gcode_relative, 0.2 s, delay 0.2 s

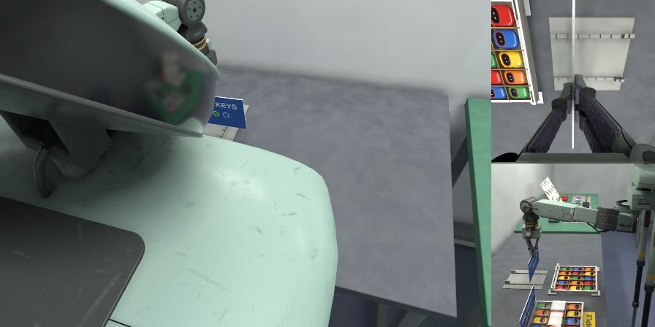R 697 196 135, 1 -1 -100, 100 1 1, 1. Base. Camera 28 -192 736, 60 27 -75, 31 -95 -9

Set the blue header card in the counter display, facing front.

G91 G1 X-38.2 Y-5.5 Z0.1 A-0.4 B0.1 C0.2 S0.2
